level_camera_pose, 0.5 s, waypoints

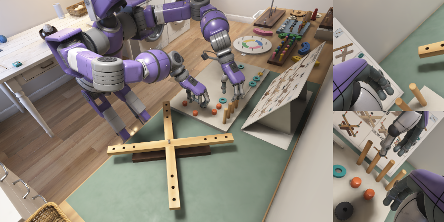R 73 636 695, 0 100 0, 88 0 -47, 45, tips 15 17 124, 24 77 125, 7 77 125, -10 40 66. L 209 596 684, -6 100 -3, -56 -1 83, 44, tips 15 -17 125, 23 -77 125, 6 -77 125, -10 -40 66. Base. Camera 736, -7 70 71, 99 10 0
R518659424500600500588500453045t500500500i500500500m500500500r500500500 L552649421494600497444499583044t500500500i500500500m500500500r500500500 B500500500

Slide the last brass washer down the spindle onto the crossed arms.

R526663435500600499595499469045t500499500 L552649421494600498444499583045i500499500
